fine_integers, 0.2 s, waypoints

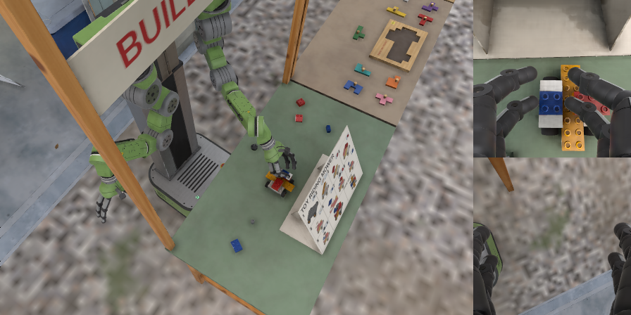R 158 -502 144, 20 -28 -94, -20 -95 24, 126, tips 18 -74 147, 18 74 147, -18 74 147, -18 -74 147. L 575 33 96, 66 3 -75, 4 -100 0, 31, tips 18 24 147, 18 -24 147, -18 -23 146, -18 23 146. Base. Camera 801 -612 1387, -29 39 -87, 80 60 0
15816,-50212,14350,28401,-2569,3304,12610,1842,-7384,14667,1842,7367,14673,-1842,7366,14673,-1842,-7366,14673,57533,3285,9594,-29260,-524,-10973,3132,1843,2367,14682,1842,-2365,14657,-1842,-2284,14637,-1842,2273,14632,0,0,0

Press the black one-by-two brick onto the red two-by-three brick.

15799,-50215,14344,28390,-2566,3306,12610,1842,-7381,14669,1842,7362,14674,-1842,7362,14675,-1842,-7362,14674,57500,3305,9628,-29265,-527,-10944,3016,1843,2305,14682,1842,-2288,14659,-1842,-2252,14642,-1842,2286,14627,1,2,1
